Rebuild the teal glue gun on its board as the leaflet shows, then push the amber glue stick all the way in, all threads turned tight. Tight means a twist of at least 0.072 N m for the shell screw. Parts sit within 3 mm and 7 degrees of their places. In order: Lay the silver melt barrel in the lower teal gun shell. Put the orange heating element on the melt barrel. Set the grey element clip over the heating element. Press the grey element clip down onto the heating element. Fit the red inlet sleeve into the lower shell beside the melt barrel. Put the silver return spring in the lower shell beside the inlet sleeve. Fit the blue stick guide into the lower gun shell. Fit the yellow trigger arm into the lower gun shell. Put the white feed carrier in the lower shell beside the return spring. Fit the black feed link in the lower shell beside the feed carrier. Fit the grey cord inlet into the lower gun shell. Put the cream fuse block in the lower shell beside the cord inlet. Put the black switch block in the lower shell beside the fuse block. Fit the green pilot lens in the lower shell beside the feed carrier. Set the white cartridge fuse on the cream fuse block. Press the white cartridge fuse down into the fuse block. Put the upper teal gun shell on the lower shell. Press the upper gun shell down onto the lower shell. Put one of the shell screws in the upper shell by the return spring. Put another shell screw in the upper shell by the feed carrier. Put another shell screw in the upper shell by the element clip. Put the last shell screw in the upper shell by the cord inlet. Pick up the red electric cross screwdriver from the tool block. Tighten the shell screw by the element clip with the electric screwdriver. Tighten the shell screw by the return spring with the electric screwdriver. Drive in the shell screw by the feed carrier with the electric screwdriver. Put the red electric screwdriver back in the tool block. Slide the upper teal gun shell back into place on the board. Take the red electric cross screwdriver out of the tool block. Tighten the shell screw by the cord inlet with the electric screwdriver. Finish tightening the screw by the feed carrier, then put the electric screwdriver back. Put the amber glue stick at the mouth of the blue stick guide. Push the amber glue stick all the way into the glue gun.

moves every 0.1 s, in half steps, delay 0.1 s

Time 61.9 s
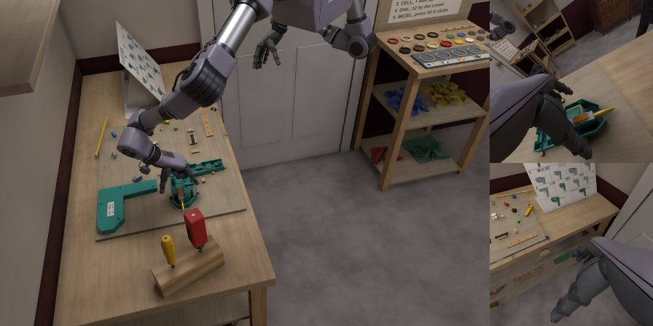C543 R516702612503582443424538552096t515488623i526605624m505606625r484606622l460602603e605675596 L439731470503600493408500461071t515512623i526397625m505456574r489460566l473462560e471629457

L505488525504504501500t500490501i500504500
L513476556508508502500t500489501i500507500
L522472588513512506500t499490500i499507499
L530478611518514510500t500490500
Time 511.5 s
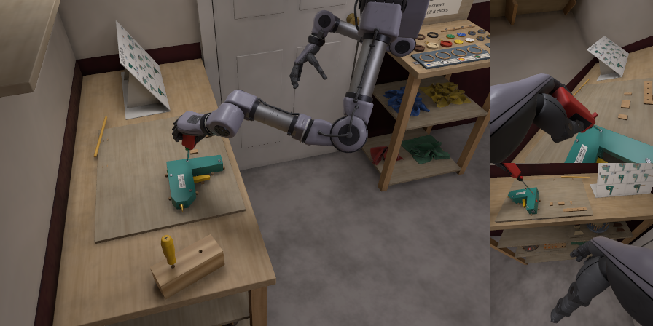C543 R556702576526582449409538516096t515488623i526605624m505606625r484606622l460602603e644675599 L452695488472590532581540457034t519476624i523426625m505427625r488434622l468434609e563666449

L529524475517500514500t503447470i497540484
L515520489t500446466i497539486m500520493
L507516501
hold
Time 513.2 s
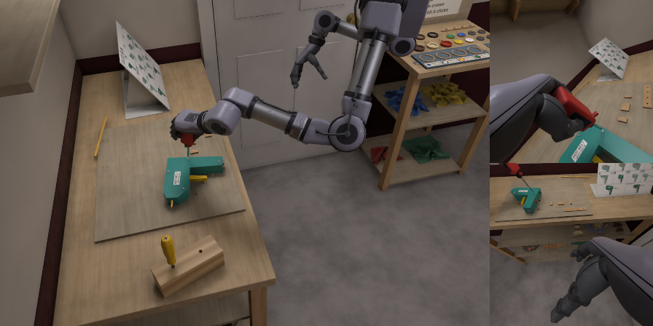C543 R556702576526582449409538516096t515488623i526605624m505606625r484606622l460602603e644675598 L451692489478592531583534457034t519474623i523424625m505426626r488434622l468434609e560665449

hold
Lt508446465
hold
L500496494498498499500
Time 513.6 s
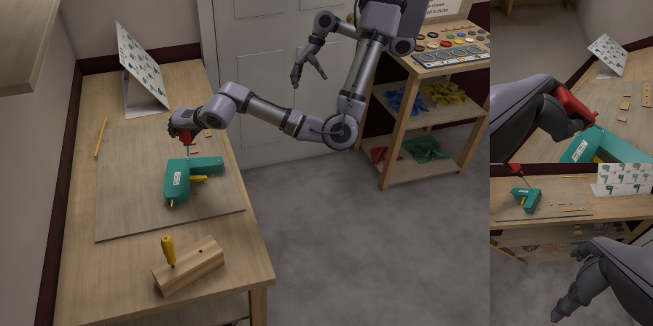C543 R556702576526582449409538516096t515488623i526605624m505606625r484606622l460602603e644675598 L449691490481594529585531456034t519474623i523424625m505426626r488434622l468434609e558666452

L505484467498488490500
L508470436496476480500
L511470404493464475500
L516476384491456471500
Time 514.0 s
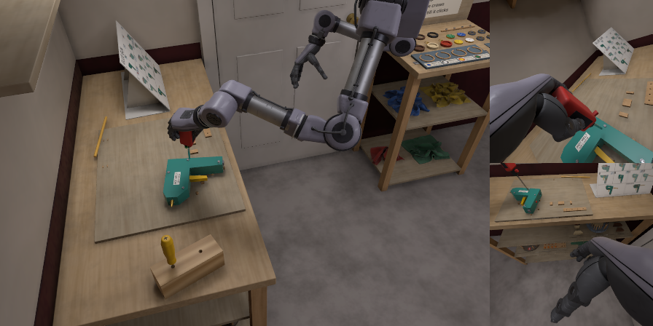C543 R556702576526582449409538516096t515488623i526605624m505606625r484606622l460602603e644675598 L451688483486595526590524463034t521474623i523424625m505426626r488434622l468434609e558662447

L517484380490452475500
L515486376487450478500
L518490375487452481500t507446465i497539486
L519492374488452487500
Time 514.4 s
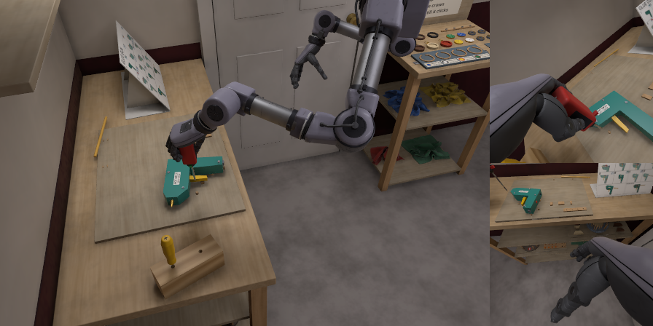C543 R556702576526582449409538516096t515488623i526605624m505606625r484606622l460602603e644675598 L455685457497599516600504496034t521474623i523424625m505426626r488434622l468434609e560648431

L518496375485452493500
L518500378484454497500
L519504377484456500500m500519492
L520508382486462504500
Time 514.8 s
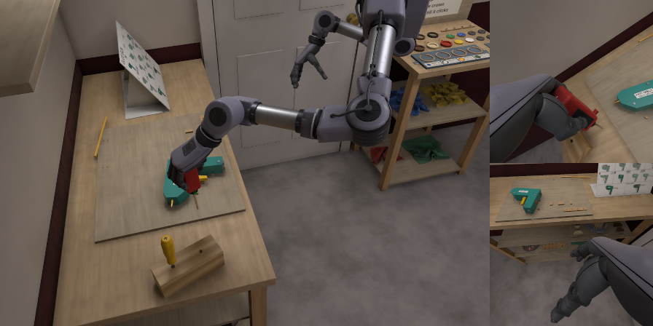C543 R556702577526582449409538516096t515488623i526605624m505606625r484606622l460602603e644675599 L459684429500600505595498532033t526475623i523424625m505428625r488434622l468434609e564632420

L515516400486468507500
L512520425489476506500
L507516461
hold
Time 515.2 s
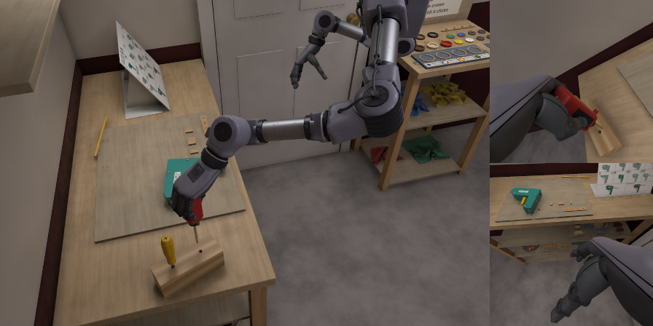C543 R556702576526582449409538516096t515488623i526605624m505606625r484606622l460602603e644675598 L462687407496600496584505553033t527475623i523424625m505428625r488434622l468434609e566624416

hold
Lt500446466
hold
hold
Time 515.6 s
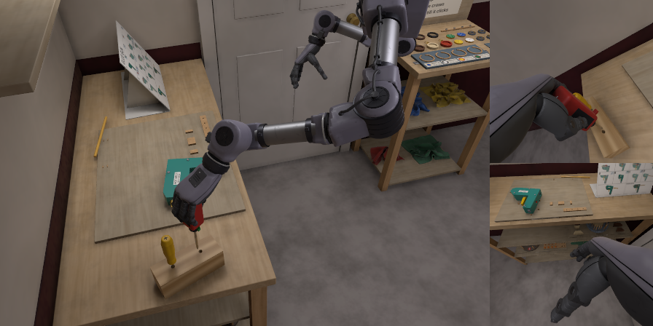C543 R556702577526582449409538516096t515488623i526605624m505606625r484606622l460602603e644675598 L463688406496600495584506554033t526475623i523424625m505428625r488434622l468434609e567624416

L501500496500506497500
L502502491501512496500
L499500492503510497500
hold
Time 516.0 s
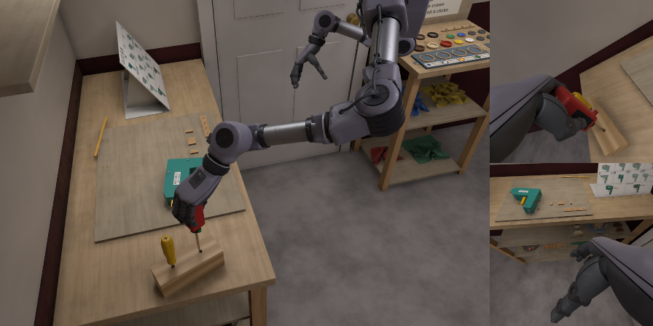C543 R556702576526582449409538516096t515488623i526605624m505606625r484606622l460602603e644675598 L463689405498600495586504551034t524475623i523424625m505428625r488434622l468434609e566622415

hold
hold
hold
L500500500
L501504498
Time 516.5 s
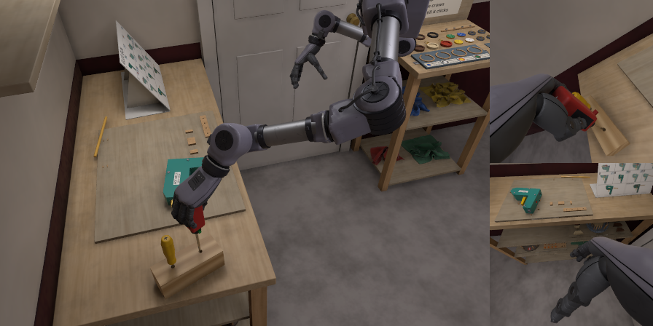C543 R556702576526582449409538516096t515488623i526605624m505606625r484606622l460602603e644675598 L463689404498600496587504549034t524475623i523424625m505428625r488434622l468434609e566620415

L501508498
L500508500
L499508502
L498506499
